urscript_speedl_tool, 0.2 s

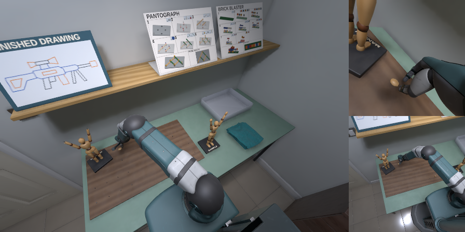R -415 904 530, -5 100 -7, -67 2 74, 4, tips 15 34 124, 16 62 126, 7 44 70. Base. Head -28 47. Camera 947, 0 73 68, 100 0 0

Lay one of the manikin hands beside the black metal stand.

speedl(in_tool([0.000, 0.000, 0.000, 0.00, 0.00, 0.00]), a=5)
rq_move(200)
set_thumb([0.000, -0.006, 0.000])
set_index([0.000, 0.000, 0.000])
set_middle([-0.005, 0.000, 0.008])
set_base([0.000, 0.000, 0.00])
set_head([0.00, 0.00])
